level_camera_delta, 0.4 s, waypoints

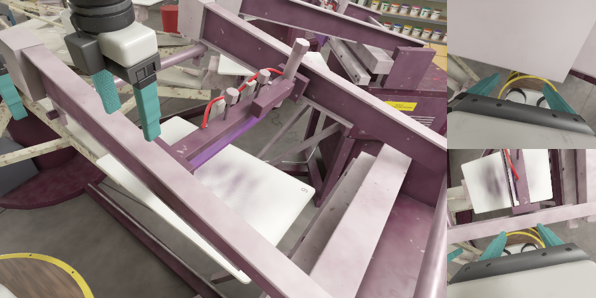R -131 230 342, -3 99 16, 80 12 -59, 78. L -464 319 512, 0 100 0, 83 0 -55, 110. Camera 1642, 2 65 76, 100 -3 0

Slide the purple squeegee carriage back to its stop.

R574573557516507503500 L500500500
